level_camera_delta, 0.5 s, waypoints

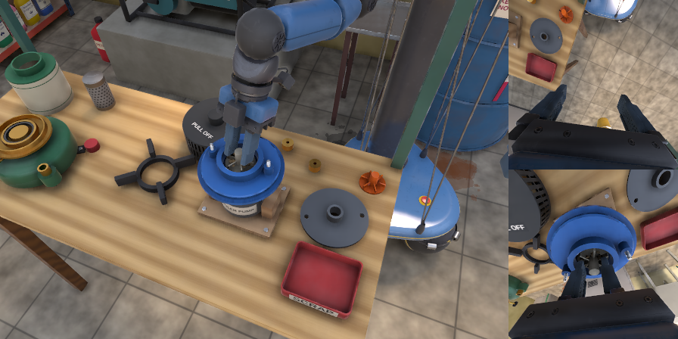R -52 543 453, -21 94 -27, 79 0 -61, 29. L 360 389 284, 0 100 0, 99 0 -15, 94. Base. Camera 716, -3 80 60, 100 4 0

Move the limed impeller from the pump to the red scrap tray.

R500500500500500500471 L500500500 B500500500
